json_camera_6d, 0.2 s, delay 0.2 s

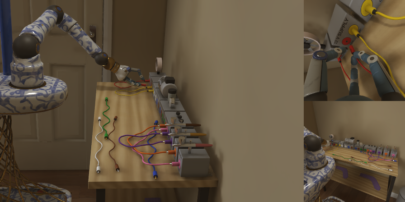R -74 -99 2014, 78 51 37, -60 78 17, 15, tips 0 -32 146, 4 3 147, -8 4 146. Base. Camera 660, 6 -93 -35
{"arm": {"position": [-0.074, -0.099, 2.014], "rotation": [0.202, 0.354, -0.913, -0.598, 0.783, 0.171], "gripper": 0.015, "thumb": [0.000, -0.032, 0.146], "index": [0.004, 0.003, 0.147], "middle": [-0.008, 0.004, 0.146]}, "base": [0.000, 0.000, 0.000]}

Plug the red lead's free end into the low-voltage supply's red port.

{"arm": {"position": [-0.067, -0.104, 2.012], "rotation": [0.202, 0.354, -0.913, -0.598, 0.783, 0.171], "gripper": 0.014, "thumb": [0.000, -0.033, 0.147], "index": [-0.005, 0.001, 0.142], "middle": [0.007, 0.003, 0.138]}, "base": [0.000, 0.000, 0.000]}
